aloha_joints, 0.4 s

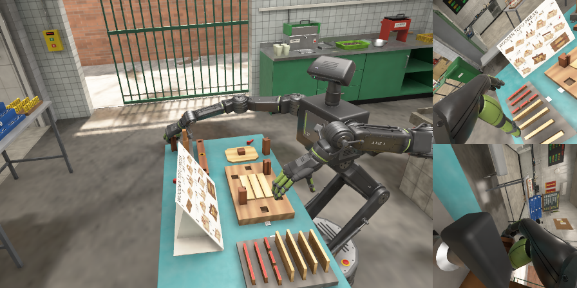R joints 87 43 -98 39 56 -47 8, 670 -571 76, -6 -57 -82, 100 -10 0, 30, tips 15 22 124, 24 67 125, 6 67 125, -10 40 65, -22 39 59. L joints -19 118 33 91 119 -64 -4, 481 381 314, 0 0 -100, -94 34 0, 96, tips 15 12 123, 21 -106 124, 4 -106 125, -13 -107 122, -28 -104 102. Torso joints 343. Base. Camera 938 972 903, -29 -82 -49, -93 36 -6
[-0.323, 2.060, 0.585, 1.595, 2.082, -1.114, -0.065, 1.00, 0.015, 0.012, 0.123, 0.021, -0.106, 0.124, 0.004, -0.106, 0.125, -0.013, -0.107, 0.122, -0.028, -0.104, 0.102, 1.518, 0.748, -1.718, 0.680, 0.985, -0.823, 0.142, 0.31, 0.015, 0.022, 0.124, 0.024, 0.067, 0.125, 0.006, 0.067, 0.125, -0.010, 0.040, 0.065, -0.022, 0.039, 0.059, 0.343, 0.000, 0.000, 0.000]

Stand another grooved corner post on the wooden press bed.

[-0.322, 2.059, 0.584, 1.596, 2.082, -1.114, -0.065, 1.00, 0.015, 0.012, 0.123, 0.021, -0.106, 0.124, 0.004, -0.106, 0.125, -0.013, -0.107, 0.122, -0.028, -0.104, 0.102, 1.655, 0.762, -1.750, 0.707, 1.051, -0.917, 0.062, 0.13, 0.017, 0.043, 0.119, 0.023, 0.059, 0.123, 0.006, 0.055, 0.122, -0.010, 0.040, 0.061, -0.021, 0.040, 0.055, 0.343, 0.000, 0.000, 0.000]
